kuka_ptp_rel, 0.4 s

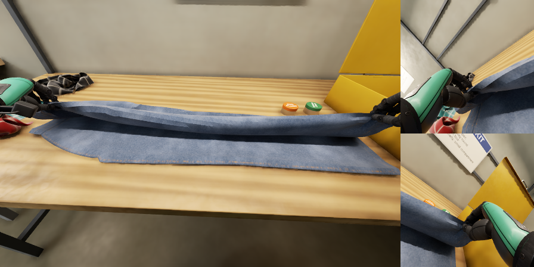R joints 141 116 -111 130 -144 40 -134, 542 -469 928, 62 -18 -76, 75 -14 65, 0, tips 17 47 122, 17 59 126, 3 51 124, -12 50 122, -28 51 109. L joints 101 91 -80 115 26 -38 66, 646 432 910, 61 15 -78, -77 -11 -62, 0, tips 19 -43 123, 26 -58 126, 5 -56 125, -12 -50 121, -28 -53 109. Torso joints 97. Base. Head -2 20. Camera 244 -3 1128, 77 -3 -64, -3 -100 1

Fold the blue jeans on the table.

R: PTP_REL {A1 -0.26, A2 6.23, A3 -0.30, A4 3.40, A5 -1.43, A6 -3.69, A7 -1.55}
L: PTP_REL {A1 -0.98, A2 2.53, A3 -1.23, A4 2.32, A5 -7.31, A6 2.06, A7 6.66}
L: SET_index({index_x -0.6, index_y 0.5, index_z 0.5})
L: SET_little({little_x -0.1, little_y 1.0, little_z 0.0})
SET_torso({t1 -1.2})
